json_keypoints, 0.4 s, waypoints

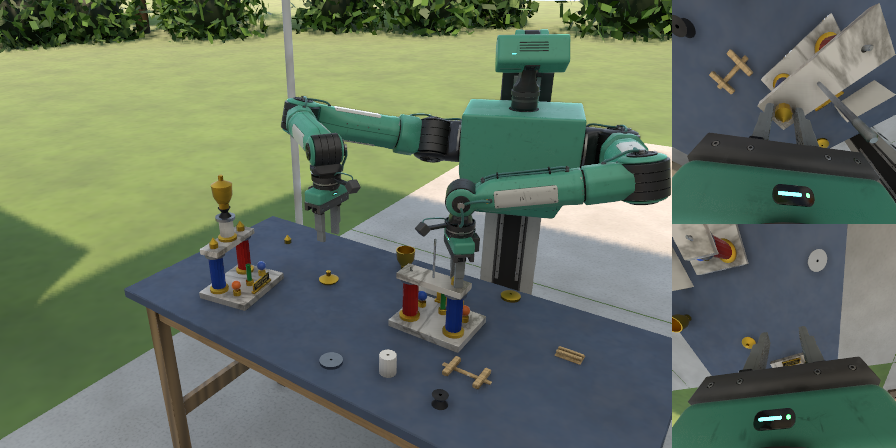R 559 -416 273, 0 0 -100, 94 -33 0, 44. L 524 -108 174, 0 0 -100, -94 -35 0, 31. Base. Camera 1739 16 869, -86 -30 -42, -32 95 -3
{"right": {"points": [559.1, -416.3, 393.5, 528.9, -406.0, 273.5, 588.9, -426.8, 273.4]}, "left": {"points": [524.8, -108.5, 293.7, 500.5, -117.0, 173.8, 548.0, -99.4, 173.6]}, "base": [0.0, 0.0, 0.000]}

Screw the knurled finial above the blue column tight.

{"right": {"points": [558.3, -415.9, 393.0, 527.7, -405.5, 273.0, 588.5, -426.6, 272.9]}, "left": {"points": [524.7, -108.7, 293.6, 506.2, -118.3, 173.6, 542.8, -97.7, 173.7]}, "base": [0.3, 0.6, 0.000]}
